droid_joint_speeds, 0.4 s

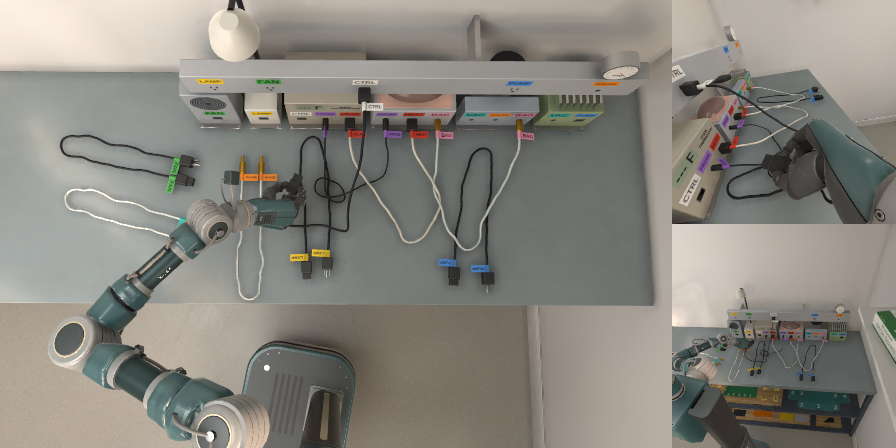R joints 71 8 105 114 -99 -39 97, 72 -626 989, -15 -67 -72, -98 21 1, 10, tips 13 30 124, 15 64 125, 7 45 63, -10 43 56, -22 42 51. Torso joints 760. Base. Camera -62 -411 2125, 2 -13 -99, -98 -18 0

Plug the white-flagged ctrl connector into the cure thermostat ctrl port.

[-0.26, 0.31, 0.19, -0.32, 1.18, 0.30, -1.23, 1.00, 0.000, 0.000, 0.000, 0.000, 0.000, 0.000, 0.000, 0.000, 0.000, 0.000, 0.000, 0.000, 0.000, 0.000, 0.000, 0.001, 0.000, 0.000, 0.000]
